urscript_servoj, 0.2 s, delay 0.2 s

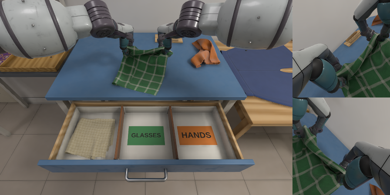R joints 128 42 -105 104 49 -51 60, 850 -87 213, 21 -2 -98, 93 33 19, 0, tips 22 50 152, 30 69 154, 5 68 154. L joints 119 43 -92 103 48 -56 55, 850 91 212, 20 0 -98, -93 31 -19, 0, tips 22 -47 152, 29 -68 155, 6 -67 153. Torso joints 379. Base. Head 0 50. Camera 231 0 598, 64 0 -77, 0 -100 0
servoj([2.2413, 0.7276, -1.8293, 1.8082, 0.8478, -0.8893, 1.0536]) # right
rq_move(255) # right
set_thumb([0.022, 0.050, 0.152]) # right
set_index([0.030, 0.069, 0.154]) # right
set_middle([0.005, 0.068, 0.154]) # right
servoj([2.0761, 0.7539, -1.6111, 1.8053, 0.8307, -0.9764, 0.9514]) # left
rq_move(254) # left
set_thumb([0.022, -0.047, 0.152]) # left
set_index([0.029, -0.068, 0.155]) # left
set_middle([0.006, -0.067, 0.153]) # left
set_torso([0.379])
set_base([0.000, 0.000, 0.0000])
set_head([-0.0007, 0.8743])

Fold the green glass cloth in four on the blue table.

servoj([2.1265, 0.6393, -1.8240, 1.5901, 0.6580, -0.7430, 1.0916]) # right
set_thumb([0.023, 0.063, 0.147]) # right
set_index([0.030, 0.059, 0.151]) # right
set_middle([0.006, 0.064, 0.152]) # right
servoj([1.9899, 0.6639, -1.6256, 1.5884, 0.6481, -0.8023, 0.9710]) # left
rq_move(255) # left
set_thumb([0.023, -0.061, 0.148]) # left
set_index([0.029, -0.057, 0.150]) # left
set_middle([0.006, -0.064, 0.152]) # left
set_head([-0.0007, 0.8730])
